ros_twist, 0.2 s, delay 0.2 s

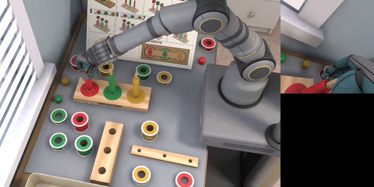R 578 23 895, -1 0 -100, 78 -62 -1, 30, tips 13 18 104, 20 60 105, 6 60 105. Base. Camera 296 720 1848, 8 -56 -83, -99 -16 2

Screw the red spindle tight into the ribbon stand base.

twist: {linear: {x: 0.001, y: 0.000, z: 0.005}, angular: {x: 0.00, y: 0.01, z: 0.64}}
gripper: {position: 0.030}
thumb: {thumb_x: 0.000, thumb_y: 0.000, thumb_z: 0.000}
index: {index_x: 0.000, index_y: 0.000, index_z: 0.000}
middle: {middle_x: 0.000, middle_y: 0.000, middle_z: 0.000}
cmd_vel: {linear: {x: 0.000, y: 0.000}, angular: {z: 0.00}}
